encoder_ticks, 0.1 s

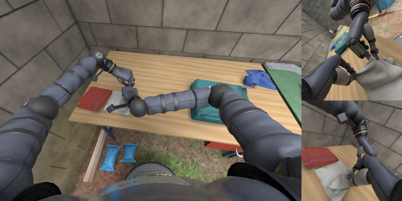R joints 64 15 -96 106 3 -72 100, 507 106 900, 29 30 -91, 93 14 34, 0, tips 18 40 124, 16 54 126, 7 45 63, -10 43 56, -22 42 51. L joints 62 24 -60 61 104 -78 -86, 591 79 903, 7 -18 -98, 33 93 -15, 0, tips 16 -38 125, 20 -52 126, 9 -52 128, -12 -47 121, -27 -49 109. Torso joints 717. Base. Head -5 55. Camera 122 -6 1417, 57 -5 -82, -9 -100 0
2771,2216,958,3256,2086,1228,3185,0,18,40,124,16,54,126,7,45,63,-10,43,56,-22,42,51,2752,2324,1365,2741,3229,1158,1068,0,16,-38,125,20,-52,126,9,-52,128,-12,-47,121,-27,-49,109,717,0,0,2048,1991,2674

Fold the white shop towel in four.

2754,2172,949,3203,2049,1225,3190,0,19,73,107,23,17,106,7,44,63,-10,43,56,-22,42,51,2743,2332,1371,2718,3223,1159,1025,0,19,-74,107,19,-31,117,5,-37,120,-12,-47,122,-28,-49,109,717,0,0,2048,1992,2674
